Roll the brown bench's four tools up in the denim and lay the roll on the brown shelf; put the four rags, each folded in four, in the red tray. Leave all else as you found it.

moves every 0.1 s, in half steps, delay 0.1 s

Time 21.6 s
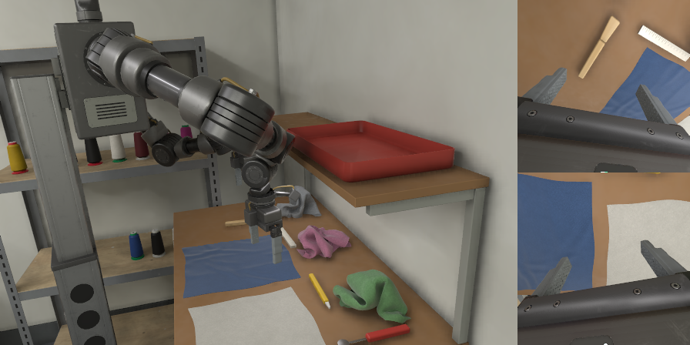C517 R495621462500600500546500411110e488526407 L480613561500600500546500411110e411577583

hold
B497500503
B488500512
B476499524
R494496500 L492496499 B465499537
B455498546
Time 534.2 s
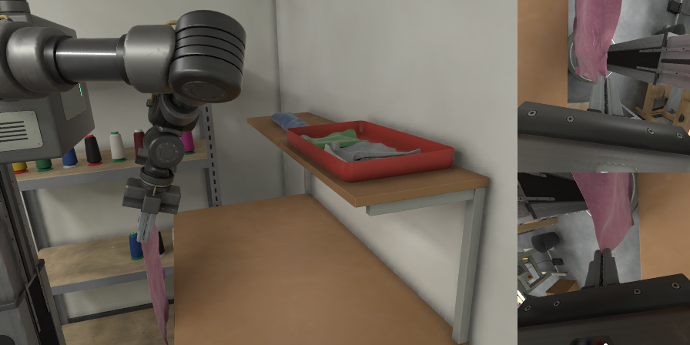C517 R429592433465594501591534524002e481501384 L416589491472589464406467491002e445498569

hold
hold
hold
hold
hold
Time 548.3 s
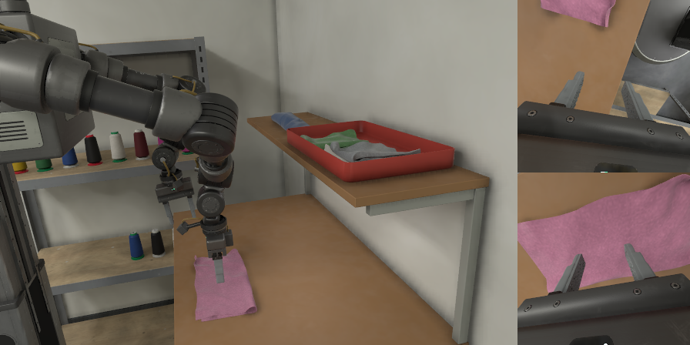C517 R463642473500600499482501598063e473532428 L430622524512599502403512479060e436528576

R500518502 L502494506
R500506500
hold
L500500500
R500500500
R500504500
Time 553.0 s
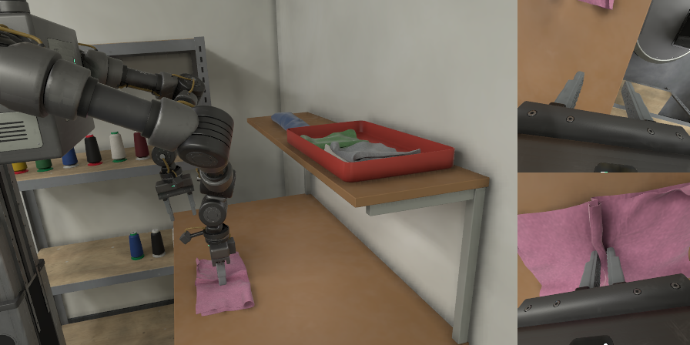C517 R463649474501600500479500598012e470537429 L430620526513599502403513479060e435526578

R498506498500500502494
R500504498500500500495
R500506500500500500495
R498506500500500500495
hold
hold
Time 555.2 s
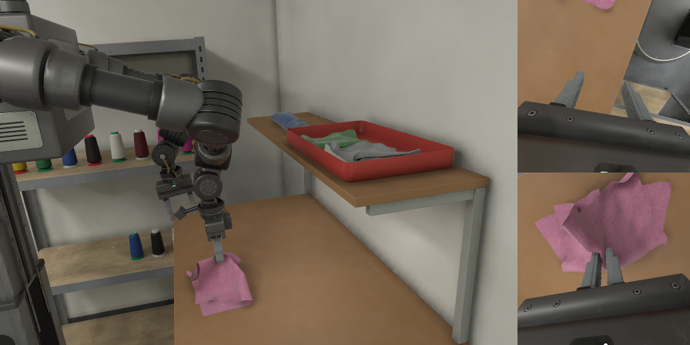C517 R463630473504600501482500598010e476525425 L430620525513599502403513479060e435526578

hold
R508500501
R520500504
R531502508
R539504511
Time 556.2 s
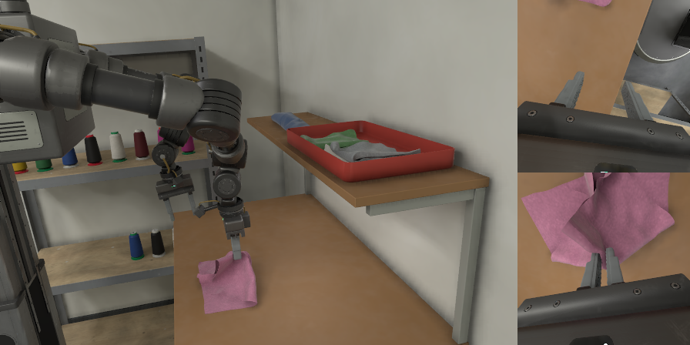C517 R476632477502600501482500598010e476525428 L430620526513599502403513479060e435526578

R522510506500500502500
hold
hold
R500500498
hold
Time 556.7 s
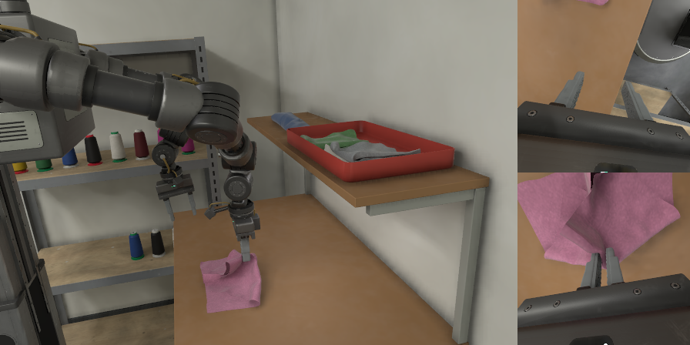C517 R481634478501600500482500598010e475526430 L430620526513599502403513479060e435526578

hold
hold
R502498502500500500510 L500500498
R502498502500500502525 L500502496500500500497
R502494502 L503504490
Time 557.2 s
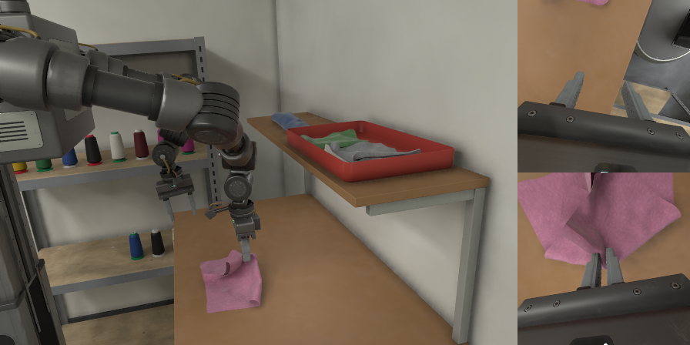C517 R481634478501600500482500598010e475526430 L430620525513599502403513479060e435526578

R502486498500504502530e506484504 L507506485500500502500
R499466492500514500500e513472491 L512512475500500504495
R493450487500526500500e516470473 L515516467500500506494
R489456481500532500500 L513518465500500506500
R488476477500534500500 L512516469500500504500
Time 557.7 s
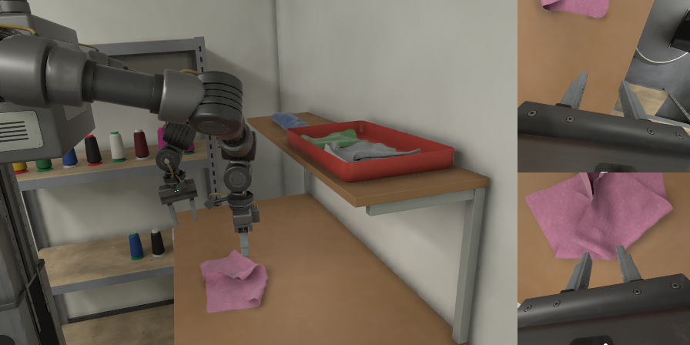C517 R480626476500600500495500600040e477522427 L433623520509600502403510479051e438528573

R486492477500534500500 L510514475500500504500
R484500475500534500500 L510512479500500502496
R484502475500534502500 L507510483
R482502471500534502500 L507510485498500502500
R482502469500534500500 L507510485
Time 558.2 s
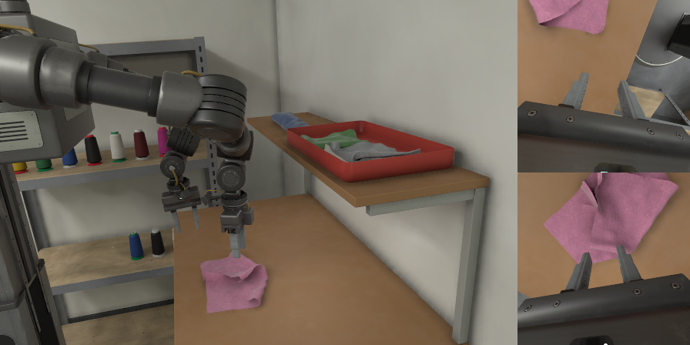C517 R477624470500600500526500597040e478522419 L435627513507600502403507479047e439531567

R480504468498536500500 L507510487
R480504468498536500500 L505510484
R480502470500534500500 L507510485500500502496
R478504470500534500500 L507512485
R478506470500536500500 L509512485500500502495
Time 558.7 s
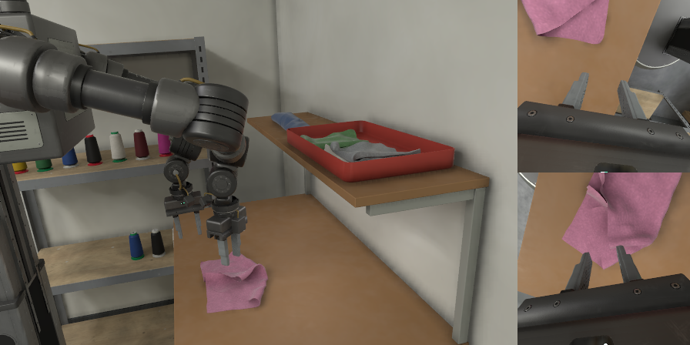C517 R472625462500600500554500584040e478526410 L437630510505600501402505479044e440533564

R478508472500536500500 L507512485
R476512472500536500500e496512472 L507512483
R474518472500534502500 L507512483500500502500
R474520470500534500500 L509512485
R474524472500536500500 L511514485500500502500
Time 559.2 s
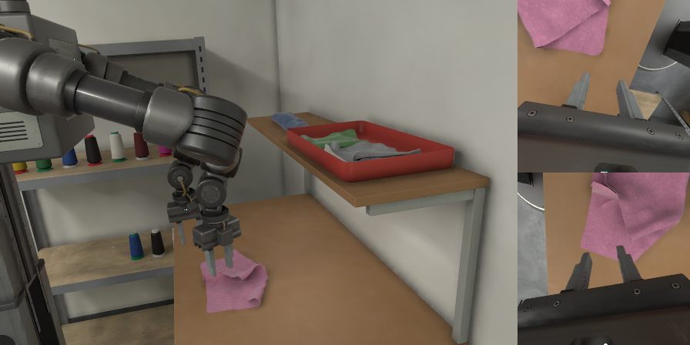C517 R466628454500600500578500562040e477530402 L439633505504600501402504479042e440535559

R474528472500536500500 L509516483
R476530474500534500500 L509516483498500502500
R474532476500532500500 L509520483
R476536478500530500500 L511524483500500502500
R479540480500528500500 L511528483500500504500
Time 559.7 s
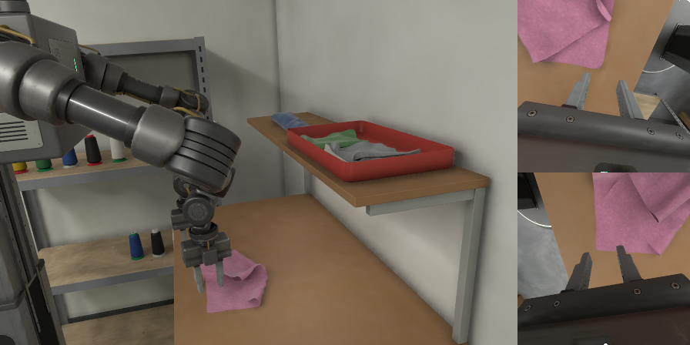C517 R459636447500600500594500535040e474537395 L442638501502600500402502479042e440538555

R485536485500522500500 L509526487e500510480
R489528489500514500500 L507522490
R492514495500506500500 L504512496500500500500
hold
hold
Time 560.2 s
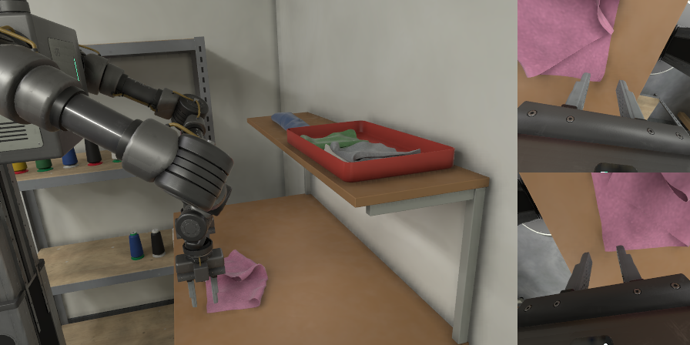C517 R456643444500600500598500521040e470544392 L444643498500600500402500479042e440541550

hold
hold
hold
R502502502 L502502500
R506506504 L504506500
R508512507 L506512498
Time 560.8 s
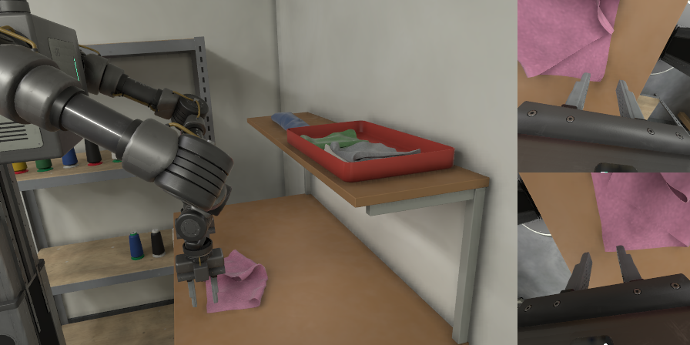C517 R456643444500600500598500522040e470544392 L444643498500600500402500479042e440541550

R506514504 L508516499
R504516504 L508516497
R502516502 L504516496
R502514502 L502514498
R500510502 L500510500
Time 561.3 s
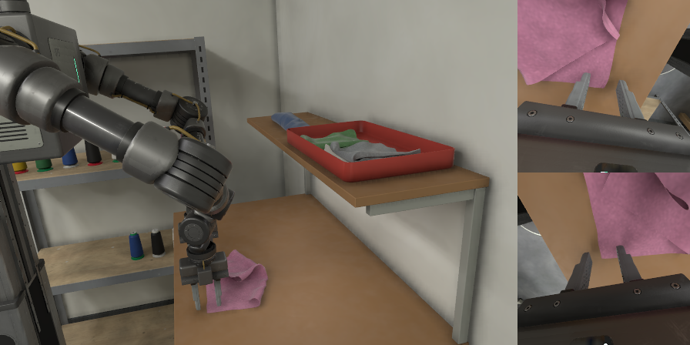C517 R457647446500600500598500522040e469546394 L446647498500600500402500479042e439543548

R500504502
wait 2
R500500500 L500500500
R500502500 L500502500
R500504500 L500504500
L500504500
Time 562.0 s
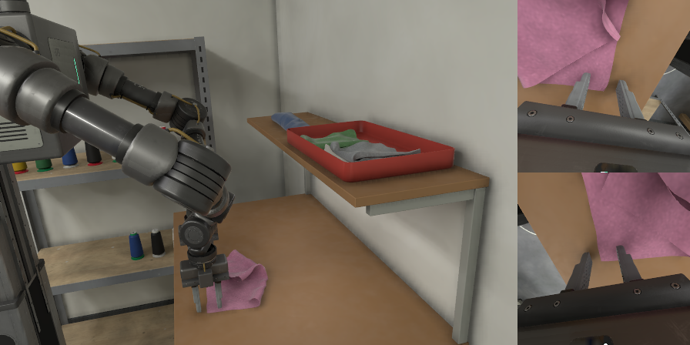C517 R458648446500600500598500522040e468547394 L446648498500600500402500479042e439544548

R500502500500500500490 L502502500500500500488
R504500500 L504502500
R506500500500500500480 L506502502500498500478
R506500502 L506500502
R506500502500500500490 L506502502500500502490
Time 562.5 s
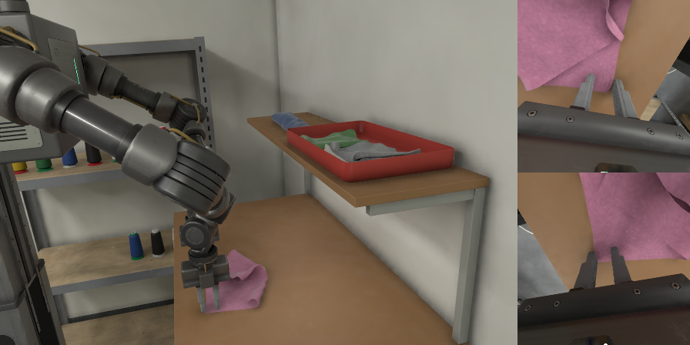C517 R458649446500600500598500522020e468547394 L447649498500600500402500478023e439544548

R508500503 L506502502500500500490
R508502503500500500495 L506502502500500500494
R508502503500500500495 L506502500500500500495
L506502500
hold
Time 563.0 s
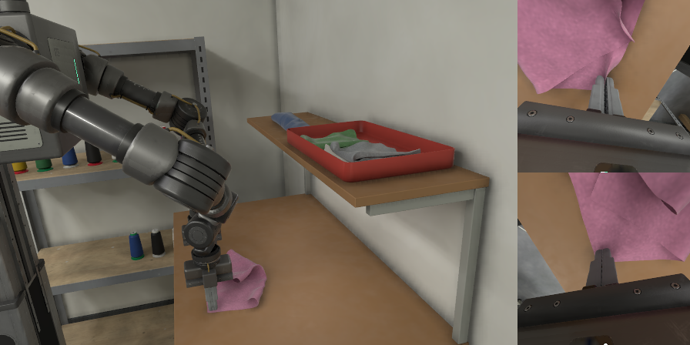C517 R460649446500600500598500522000e469546395 L448649498500600500402500478003e439544548

hold
hold
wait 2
R500498500500500500508
R500496498500500498521
R498494498500502496500
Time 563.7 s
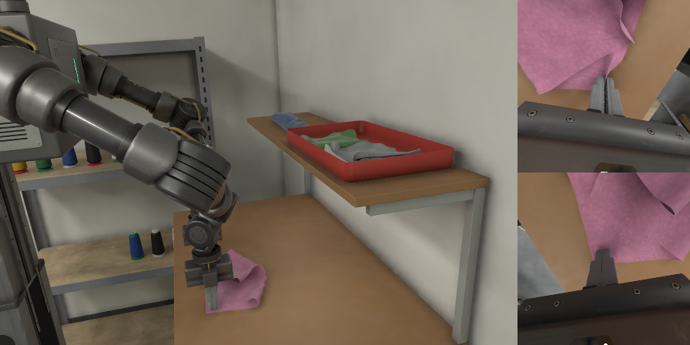C517 R460649447500600500598500522000e469546395 L449649498500600500402500478003e439544548

R496492498500502496540 L500504502
R492492499500500496528
R490496497500500498514
R490502497500500498500
R492506497500500498500
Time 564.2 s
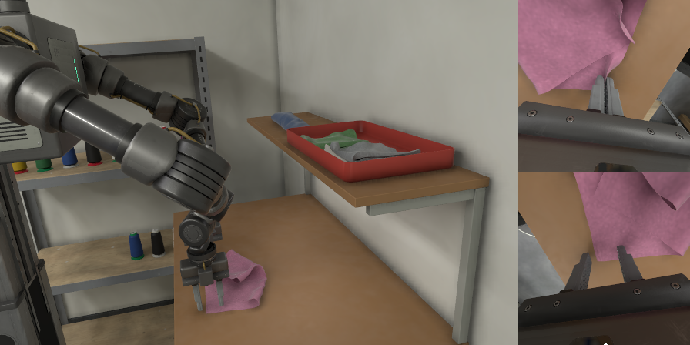C517 R458647446503600500598497521041e469546394 L449649498500600500402500478003e439544548

R496508500
R498508500
hold
hold
hold
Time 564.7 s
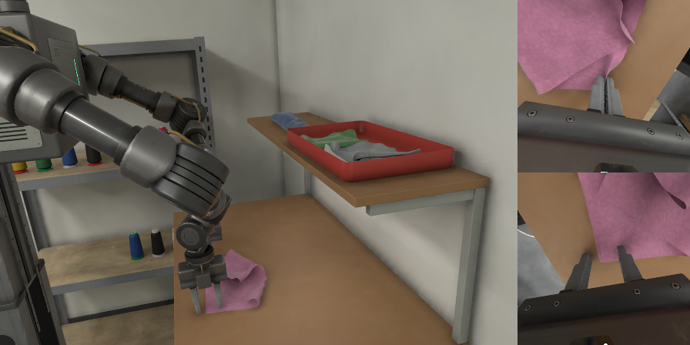C517 R458649446504600501598496521041e468547393 L449649498500600500402500478003e439544548

hold
R502502500
R502504500
R500504500
R500504500
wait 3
R500504500500500498492
R502504502
R504504502500500500484
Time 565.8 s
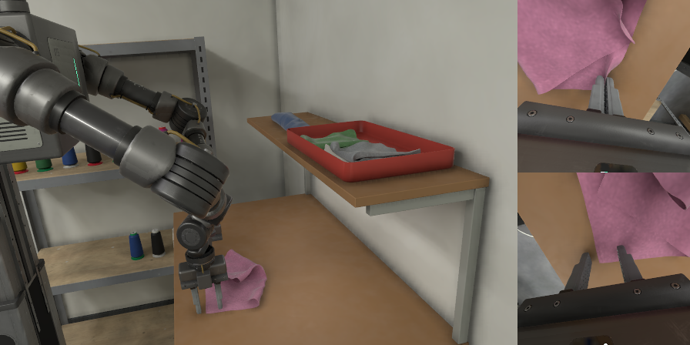C517 R458649446504600501598496521041e468547393 L449649498500600500402500478003e439544548

R508504503
R512504503500500498490
R510504503
R506504500500500500492
R506504500
